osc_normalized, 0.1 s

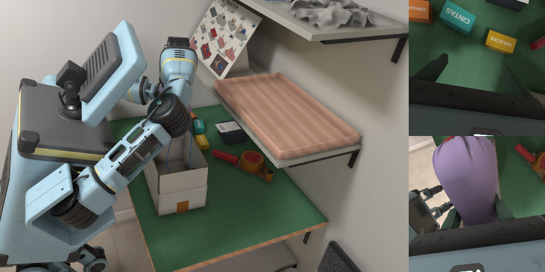R 439 125 1234, 1 11 -99, 100 -5 0, 57. L 580 405 933, 48 0 -88, 1 -100 0, 110. Base. Camera 70 -924 1861, 35 74 -58, 92 -38 7

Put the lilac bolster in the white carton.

[-0.007, -0.017, -0.082, -0.017, -0.002, 0.001, 0.00, 0.000, 0.000, 0.000, 0.000, 0.000, 0.000, -1.00, 0.000, 0.000, 0.000]
